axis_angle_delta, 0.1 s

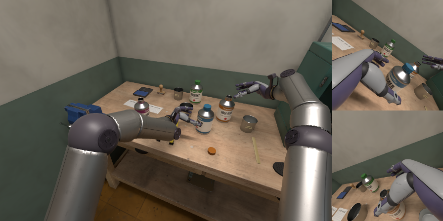R 738 -419 203, 43 75 -50, 87 -50 -2, 106, tips 17 -13 136, 28 115 137, 5 115 138, -18 116 134. L 634 -171 119, 14 -91 -38, -99 -16 2, 106, tips 16 11 136, 28 -113 138, 5 -111 138, -17 -113 134. Camera 58 -4 580, 81 -4 -59, -4 -100 0

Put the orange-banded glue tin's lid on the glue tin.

right position: 0.0 0.0 0.0; thumb: 0.0 0.0 0.1; index: 0.0 0.0 -0.1; middle: 0.0 0.0 0.0; ring: 0.0 0.0 0.0
left position: -2.3 1.7 0.8; rotation: 0.75 0.45 -0.49 8.3; gripper: 10.3; thumb: 0.0 -0.2 0.1; index: 0.0 0.3 0.0; middle: 0.0 0.0 0.0; ring: 0.0 0.2 0.0
